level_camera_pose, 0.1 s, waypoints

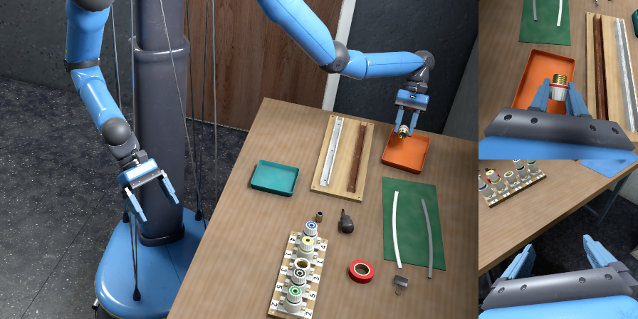R -126 1079 1111, 53 65 -55, -71 -3 -71, 94. L 600 1084 1527, -21 77 -61, -95 0 32, 33. Base. Camera 1959, 5 63 78, 100 -8 0
R469770528553565445429497429094 L650771632479577439405500532033 B500500500

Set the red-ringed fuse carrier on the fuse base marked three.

L650771632479577439405500533001
